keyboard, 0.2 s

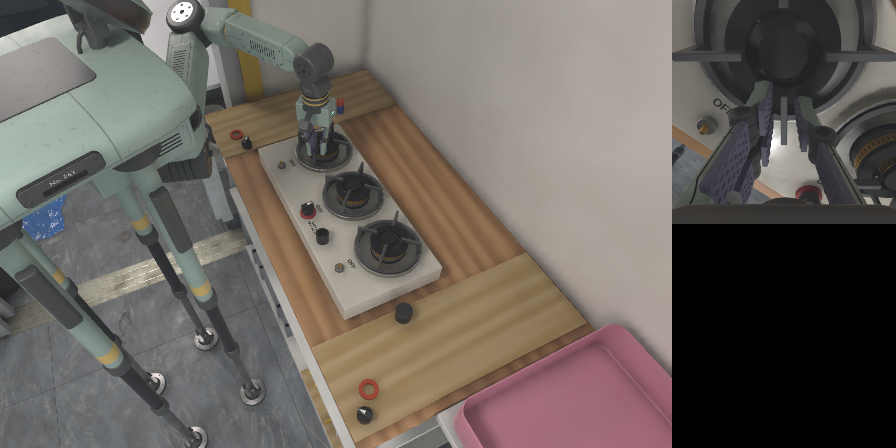R -55 839 908, 0 100 0, 94 0 -34, 18. Base. Camera 1763, -1 79 61, 100 1 0

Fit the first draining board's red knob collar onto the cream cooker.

> x1
